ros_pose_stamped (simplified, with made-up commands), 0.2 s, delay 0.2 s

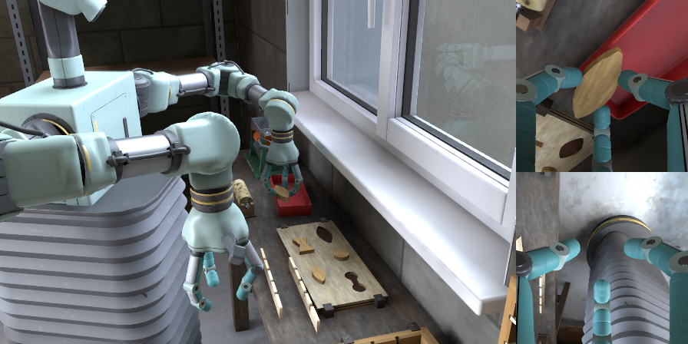R 404 -317 1001, 0 0 -100, -100 -7 0, 49, tips 0 -33 147, 28 16 147, -28 16 147. L 406 353 852, 0 0 -100, 0 100 0, 39, tips 0 25 146, 26 -15 146, -24 -14 146. Base. Camera 596 -927 1472, -18 90 -40, 98 18 -4
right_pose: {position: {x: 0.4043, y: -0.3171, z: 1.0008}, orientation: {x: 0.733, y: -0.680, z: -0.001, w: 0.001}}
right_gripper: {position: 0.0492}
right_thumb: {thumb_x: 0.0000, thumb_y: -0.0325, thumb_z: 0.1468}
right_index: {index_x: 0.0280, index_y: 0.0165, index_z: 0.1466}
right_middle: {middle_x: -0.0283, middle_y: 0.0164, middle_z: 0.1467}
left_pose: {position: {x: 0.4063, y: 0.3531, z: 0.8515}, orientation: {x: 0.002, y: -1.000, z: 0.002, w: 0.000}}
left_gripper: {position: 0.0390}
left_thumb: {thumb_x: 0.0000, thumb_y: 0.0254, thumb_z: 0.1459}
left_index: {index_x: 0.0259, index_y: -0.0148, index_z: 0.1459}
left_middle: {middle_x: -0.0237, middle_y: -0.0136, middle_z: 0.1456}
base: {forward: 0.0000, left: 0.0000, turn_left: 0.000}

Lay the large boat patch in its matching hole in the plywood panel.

right_pose: {position: {x: 0.4043, y: -0.3171, z: 1.0009}, orientation: {x: 0.733, y: -0.680, z: -0.002, w: 0.000}}
right_thumb: {thumb_x: 0.0000, thumb_y: -0.0320, thumb_z: 0.1468}
right_index: {index_x: 0.0281, index_y: 0.0164, index_z: 0.1465}
right_middle: {middle_x: -0.0282, middle_y: 0.0162, middle_z: 0.1467}
left_pose: {position: {x: 0.4683, y: 0.2631, z: 0.8510}, orientation: {x: -0.034, y: -0.999, z: 0.001, w: -0.003}}
left_gripper: {position: 0.0244}
left_thumb: {thumb_x: 0.0000, thumb_y: 0.0188, thumb_z: 0.1436}
left_index: {index_x: 0.0148, index_y: -0.0087, index_z: 0.1418}
left_middle: {middle_x: -0.0148, middle_y: -0.0113, middle_z: 0.1426}
base: {forward: -0.0001, left: 0.0001, turn_left: 0.000}
